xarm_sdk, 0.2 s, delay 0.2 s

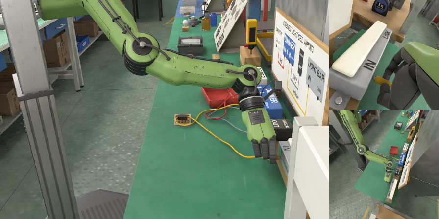R 378 -678 33, 13 -18 -98, -49 -87 9, 0, tips 16 36 106, 19 56 108, 7 45 62, -10 43 56. Base. Camera -164 -1278 553, 36 83 -42, 90 -42 -6
arm.set_servo_cartesian([378.4, -678.2, 32.6, 174.5, -11.2, -28.3])
arm.set_gripper_position(0)
arm.move_thumb(16.4, 36.0, 106.1)
arm.move_index(19.0, 56.3, 108.1)
arm.move_middle(6.6, 44.6, 62.4)
arm.move_ring(-10.1, 43.3, 55.8)
base.move(0.0, 0.0, 0.0)

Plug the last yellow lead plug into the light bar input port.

arm.set_servo_cartesian([393.9, -681.7, 33.8, 176.7, -11.7, -28.6])
arm.move_thumb(18.7, 52.9, 96.4)
arm.move_index(22.7, 37.3, 93.0)
arm.move_middle(6.6, 44.7, 62.3)
base.move(-0.1, 0.0, 0.0)
